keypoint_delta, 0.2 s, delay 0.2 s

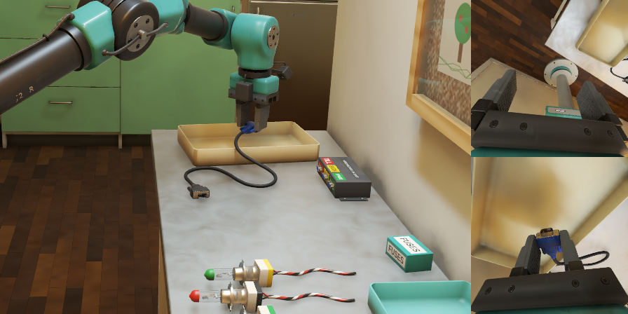R 58 468 1627, 0 100 1, 83 0 -55, 33. L -151 287 1788, 0 100 0, 49 0 -87, 94. Camera 545, 1 32 95, 100 -5 0

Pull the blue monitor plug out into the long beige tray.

R466506545524500476476500523 L500500500
